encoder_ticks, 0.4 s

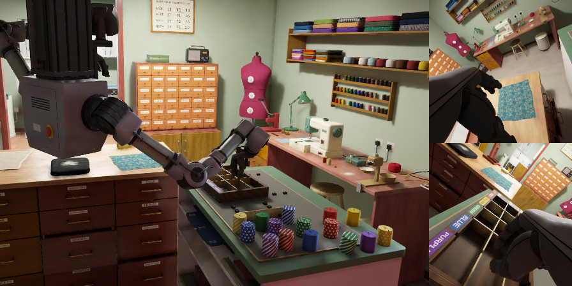R joints 39 28 82 65 -103 -53, 577 -349 1005, 0 8 -100, 41 91 7, 19, tips 15 30 124, 22 64 125, 5 64 125, -11 40 66, -27 38 59. L joints 18 138 119 125 -51 25, 416 414 1378, 0 0 -100, -100 0 0, 96, tips 15 12 123, 26 -105 124, 5 -106 125, -16 -106 122, -40 -102 103. Torso joints 803. Base. Camera -741 -1307 1545, 75 62 -24, 64 -77 3
2491,2362,2980,2789,875,1444,19,15,30,124,22,64,125,5,64,125,-11,40,66,-27,38,59,2250,3614,3400,3476,1465,2328,96,15,12,123,26,-105,124,5,-106,125,-16,-106,122,-40,-102,103,803,0,0,2048

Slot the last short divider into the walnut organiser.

2412,2538,2992,2959,923,1398,19,15,30,124,22,64,125,5,64,125,-12,40,65,-27,38,59,2250,3615,3400,3476,1465,2328,96,15,12,123,26,-105,124,5,-106,125,-16,-106,122,-40,-102,103,803,0,0,2048
